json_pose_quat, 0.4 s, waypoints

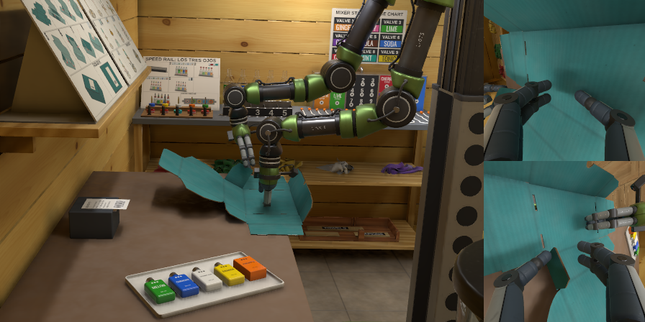R 509 -115 882, -20 62 -76, 7 78 62, 39, tips 0 -29 146, 12 28 147, -12 28 147. L 465 34 830, 0 -61 -80, 1 80 -61, 35, tips 0 24 143, 12 -28 147, -12 -28 147. Base. Camera 629 1788 1422, -5 -96 -27, -100 4 3
{"right": {"position": [0.509, -0.115, 0.882], "rotation": [0.107, 0.002, -0.937, -0.332], "gripper": 0.039, "thumb": [0.000, -0.029, 0.146], "index": [0.012, 0.028, 0.147], "middle": [-0.012, 0.028, 0.147]}, "left": {"position": [0.465, 0.034, 0.830], "rotation": [0.000, 0.003, 0.948, -0.320], "gripper": 0.035, "thumb": [0.000, 0.024, 0.143], "index": [0.012, -0.028, 0.147], "middle": [-0.012, -0.028, 0.147]}, "base": [0.000, 0.000, 0.000]}

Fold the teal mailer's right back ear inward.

{"right": {"position": [0.517, -0.119, 0.876], "rotation": [0.204, -0.009, -0.951, -0.234], "gripper": 0.040}, "left": {"position": [0.463, 0.035, 0.817], "rotation": [-0.003, 0.003, 0.946, -0.324], "gripper": 0.073, "thumb": [0.000, 0.062, 0.145]}}
